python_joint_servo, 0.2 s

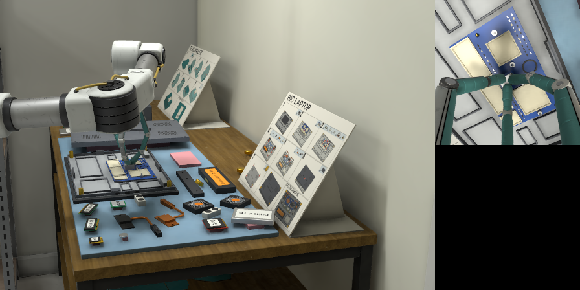R joints 110 27 -82 96 -85 100 -49, 546 -11 52, 0 0 -100, 49 -87 0, 5, tips 0 -10 199, 7 4 199, -7 4 199. Torso joints 162. Base. Camera 255 -1649 553, 31 91 -27, 95 -32 1
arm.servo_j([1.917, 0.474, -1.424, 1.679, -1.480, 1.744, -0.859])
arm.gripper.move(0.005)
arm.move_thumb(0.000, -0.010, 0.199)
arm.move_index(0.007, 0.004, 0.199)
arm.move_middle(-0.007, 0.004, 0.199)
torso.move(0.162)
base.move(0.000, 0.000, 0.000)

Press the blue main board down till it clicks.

arm.servo_j([1.892, 0.480, -1.437, 1.686, -1.502, 1.724, -0.862])
arm.gripper.move(0.000)
arm.move_thumb(0.000, -0.003, 0.197)
arm.move_index(-0.001, -0.001, 0.196)
arm.move_middle(0.001, -0.001, 0.196)
